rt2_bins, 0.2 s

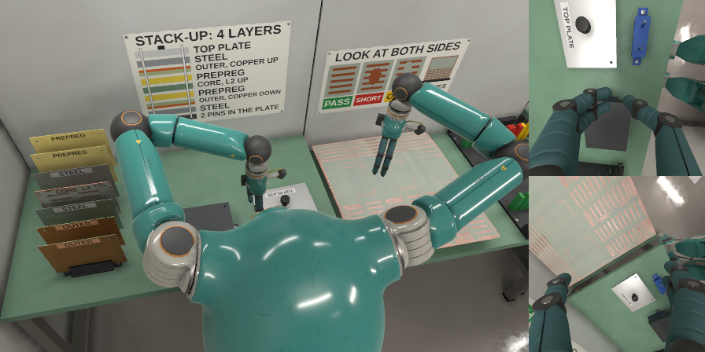R 393 -344 272, 1 1 -100, -91 42 -1, 126, tips 0 -75 146, 12 74 147, -12 74 147. L 330 36 166, 7 -1 -100, -99 -8 -7, 16, tips 0 17 146, 12 -16 147, -12 -16 147. Base. Camera -394 134 1115, 65 -11 -75, -13 -99 3

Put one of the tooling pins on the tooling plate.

0 128 128 128 128 128 128 0 128 128 128 128 128 128 128 128 128 117 93 110 128 128 128 221 128 128 128 128 128 128 128 128 128 128 128 128
